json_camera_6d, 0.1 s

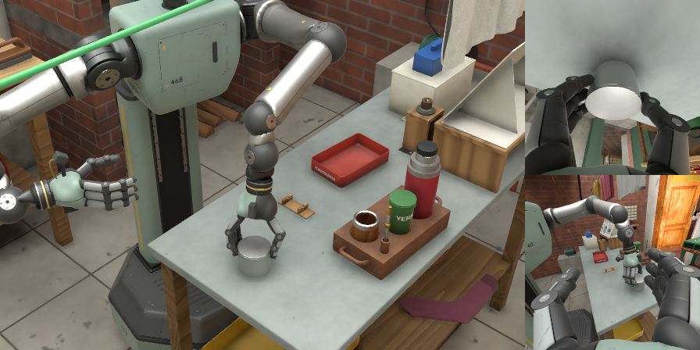R -299 -1 1490, 90 -26 34, 43 54 -72, 100, tips 0 -59 145, 23 58 147, 0 58 147, -23 57 146. L -20 170 1639, -8 93 37, 96 17 -22, 71, tips 0 47 145, 23 -34 147, 0 -42 147, -23 -37 146. Base. Camera 1171, 0 -80 -60
{"right": {"position": [-0.299, -0.001, 1.490], "rotation": [-0.001, -0.798, -0.602, 0.432, 0.543, -0.720], "gripper": 0.100, "thumb": [0.000, -0.059, 0.145], "index": [0.023, 0.058, 0.147], "middle": [0.000, 0.058, 0.147], "ring": [-0.023, 0.057, 0.146]}, "left": {"position": [-0.020, 0.170, 1.639], "rotation": [0.269, -0.340, 0.901, 0.960, 0.168, -0.224], "gripper": 0.071, "thumb": [0.000, 0.047, 0.145], "index": [0.023, -0.034, 0.147], "middle": [0.000, -0.042, 0.147], "ring": [-0.023, -0.037, 0.146]}, "base": [0.000, 0.000, 0.000]}

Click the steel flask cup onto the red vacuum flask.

{"right": {"position": [-0.299, -0.002, 1.490], "rotation": [-0.001, -0.798, -0.602, 0.432, 0.543, -0.720], "gripper": 0.100, "thumb": [0.000, -0.060, 0.145], "index": [0.023, 0.058, 0.146], "middle": [0.000, 0.058, 0.146], "ring": [-0.023, 0.057, 0.146]}, "left": {"position": [0.001, 0.150, 1.626], "rotation": [0.270, -0.339, 0.901, 0.960, 0.169, -0.224], "gripper": 0.056, "thumb": [0.000, 0.018, 0.140], "index": [0.023, -0.019, 0.144], "middle": [0.000, -0.026, 0.145], "ring": [-0.023, -0.022, 0.144]}, "base": [0.000, 0.000, 0.000]}
